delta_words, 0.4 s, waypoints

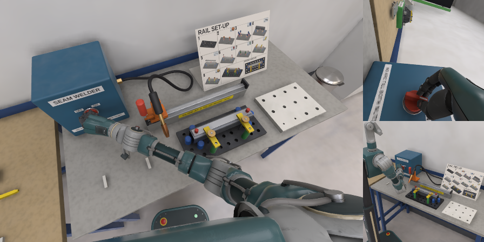R -354 558 351, -51 31 80, -83 -42 -37, 3, tips 13 38 123, 23 55 125, 6 57 125, -10 43 56, -22 42 51. Base. Head -9 59. Camera 701, 0 86 51, 100 0 0

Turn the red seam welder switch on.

R right 4 down 5 near 1 tipnear 7 tipleft 16 close 3t509537479i497479489m498478487r500500500l500500500 B500500500
